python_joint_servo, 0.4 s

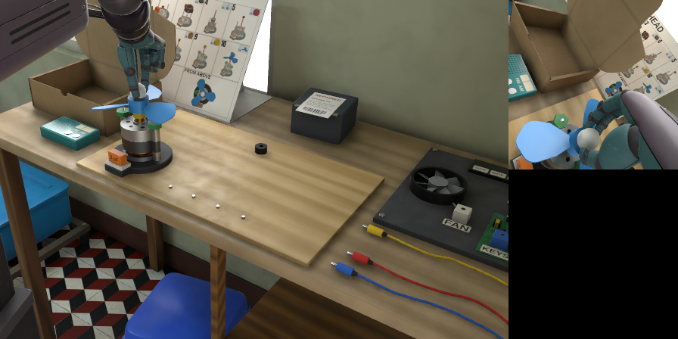R joints 7 64 0 117 -14 -37 -3, 475 -4 163, -1 -3 -100, 98 18 -2, 20, tips 14 26 124, 23 61 125, 5 61 126, -10 42 57, -22 41 51. Torso joints 933. Base. Camera -455 -411 583, 84 16 -51, 20 -98 3
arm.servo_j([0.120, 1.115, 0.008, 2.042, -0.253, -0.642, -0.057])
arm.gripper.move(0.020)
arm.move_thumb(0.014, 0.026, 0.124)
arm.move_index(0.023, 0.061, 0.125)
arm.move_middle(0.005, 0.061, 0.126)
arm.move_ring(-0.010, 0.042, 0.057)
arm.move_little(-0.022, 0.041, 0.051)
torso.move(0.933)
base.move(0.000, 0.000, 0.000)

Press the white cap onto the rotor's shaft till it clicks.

arm.servo_j([0.121, 1.140, 0.007, 2.027, -0.253, -0.650, -0.058])
arm.gripper.move(0.005)
arm.move_thumb(0.020, 0.073, 0.099)
arm.move_index(0.020, 0.037, 0.114)
arm.move_middle(0.005, 0.037, 0.112)
arm.move_ring(-0.010, 0.043, 0.056)
arm.move_little(-0.022, 0.041, 0.052)
